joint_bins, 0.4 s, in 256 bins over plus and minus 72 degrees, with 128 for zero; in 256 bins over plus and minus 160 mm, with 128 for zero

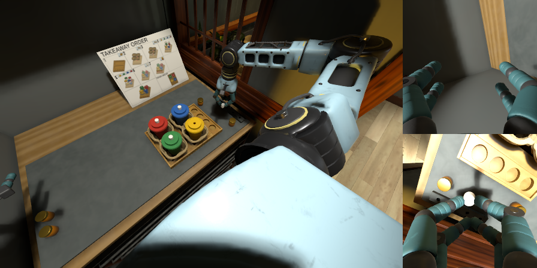R joints 39 96 -53 107 90 -76 -12, 377 -479 996, 0 -1 -100, 91 41 0, 11, tips 18 -14 130, 19 13 130, -19 7 128, -19 -4 128. L joints 4 28 3 125 35 -53 -11, 574 245 1129, 91 -28 -30, -23 26 -94, 83, tips 19 50 131, 19 -49 131, -19 -50 131, -19 50 131. Torso joints 788. Base. Head -45 57. Camera 102 -51 1475, 38 -39 -84, -71 -71 0

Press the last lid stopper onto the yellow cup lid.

143 104 129 143 120 105 160 0 128 128 128 128 128 128 128 128 128 128 128 128 128 128 128 128 128 128 128 190 128 128 128 128 128 128 128 128 128 128 128 128 128 128 128 128 128 128
